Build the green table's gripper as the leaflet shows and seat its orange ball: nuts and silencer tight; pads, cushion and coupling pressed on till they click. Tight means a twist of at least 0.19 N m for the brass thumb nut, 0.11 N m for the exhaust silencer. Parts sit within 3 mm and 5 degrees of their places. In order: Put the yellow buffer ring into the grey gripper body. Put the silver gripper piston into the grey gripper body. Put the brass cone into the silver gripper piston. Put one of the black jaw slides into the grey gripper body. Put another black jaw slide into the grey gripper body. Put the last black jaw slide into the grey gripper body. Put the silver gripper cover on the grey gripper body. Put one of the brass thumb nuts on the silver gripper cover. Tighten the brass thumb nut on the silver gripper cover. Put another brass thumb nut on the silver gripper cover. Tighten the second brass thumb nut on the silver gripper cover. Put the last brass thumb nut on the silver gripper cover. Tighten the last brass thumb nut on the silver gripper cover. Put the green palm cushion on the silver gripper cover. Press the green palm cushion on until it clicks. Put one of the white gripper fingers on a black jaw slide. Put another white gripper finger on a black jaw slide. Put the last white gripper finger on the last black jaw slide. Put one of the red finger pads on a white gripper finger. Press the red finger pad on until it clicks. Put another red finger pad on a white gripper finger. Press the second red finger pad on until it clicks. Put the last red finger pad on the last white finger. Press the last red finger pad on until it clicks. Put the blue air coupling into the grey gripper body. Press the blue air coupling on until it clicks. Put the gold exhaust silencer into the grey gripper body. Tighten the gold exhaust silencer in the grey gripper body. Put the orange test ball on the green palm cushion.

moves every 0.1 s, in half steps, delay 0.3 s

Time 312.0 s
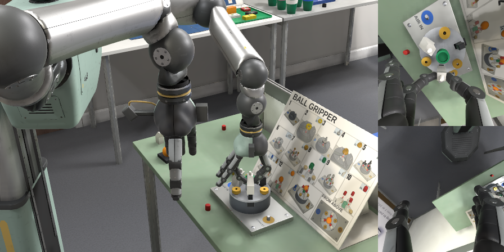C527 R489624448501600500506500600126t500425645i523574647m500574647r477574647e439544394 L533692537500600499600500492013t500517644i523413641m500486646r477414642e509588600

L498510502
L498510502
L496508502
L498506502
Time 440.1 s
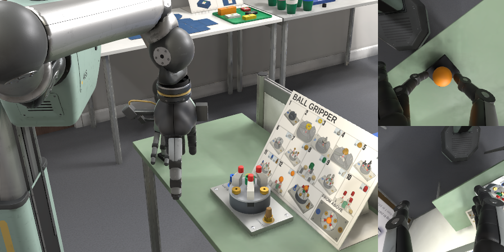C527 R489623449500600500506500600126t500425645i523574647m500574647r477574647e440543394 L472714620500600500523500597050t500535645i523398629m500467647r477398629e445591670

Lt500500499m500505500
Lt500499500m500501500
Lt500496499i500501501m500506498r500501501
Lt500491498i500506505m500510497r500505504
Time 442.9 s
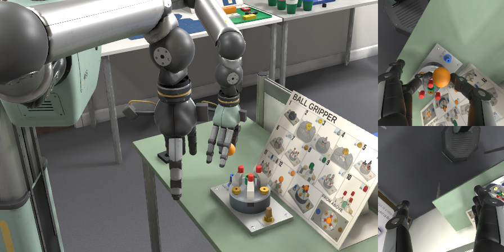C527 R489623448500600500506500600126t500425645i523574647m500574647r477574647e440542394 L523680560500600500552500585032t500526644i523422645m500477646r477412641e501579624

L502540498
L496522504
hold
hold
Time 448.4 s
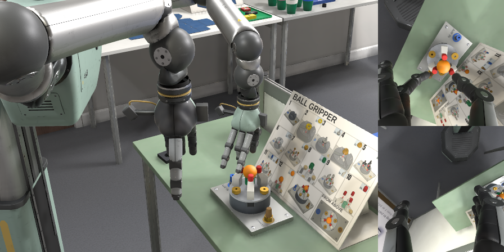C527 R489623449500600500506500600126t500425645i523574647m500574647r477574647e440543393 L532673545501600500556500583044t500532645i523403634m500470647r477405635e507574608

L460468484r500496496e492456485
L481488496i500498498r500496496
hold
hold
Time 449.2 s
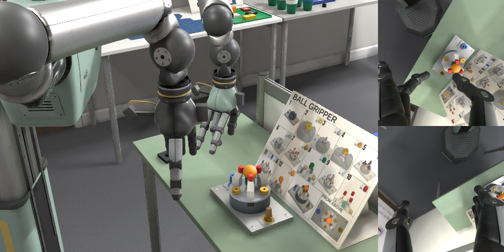C527 R489624448500600500506500600126t500425645i523574647m500574647r477574647e440543394 L516657538500600500556500583045t500532645i523399631m500470647r477398629e504555605

hold
hold
L498498502
hold
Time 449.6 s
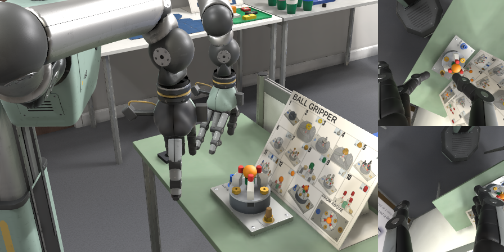C527 R488624448501600500506500600126t500425645i523574647m500574647r477574647e440543393 L516657538500600500556500583045t500532645i523399631m500470647r477397629e504555605

hold
hold
hold
hold
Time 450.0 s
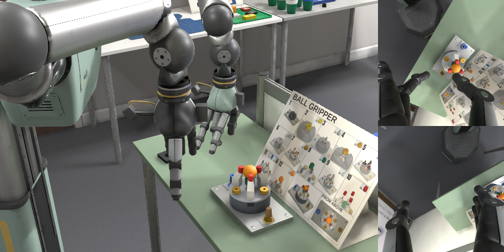C527 R489624448501600500506500600126t500425645i523574647m500574647r477574647e440543393 L516657538500600500556500583045t500532645i523399631m500470647r477397629e504555605

hold
hold
hold
hold
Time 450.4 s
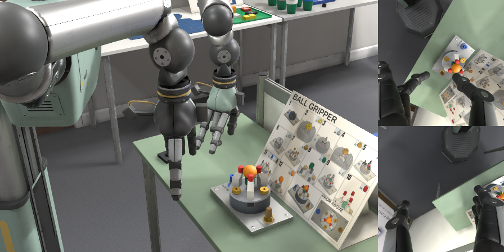C527 R489624448501600500506500600126t500425645i523574647m500574647r477574647e440543393 L516657538500600500556500583045t500532645i523399631m500470647r477397629e504555605

done
